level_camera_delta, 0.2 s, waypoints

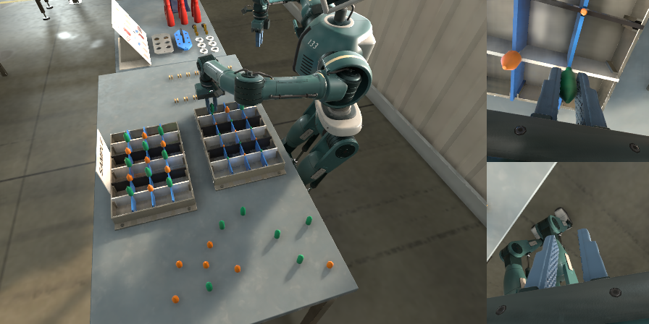R 76 727 1377, 0 100 0, 34 0 94, 24. L -132 807 978, 0 100 0, -96 1 -29, 17. Base. Camera 898, 0 76 65, 100 0 0

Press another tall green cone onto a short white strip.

R500500500 L499503499500500500483 B500500500
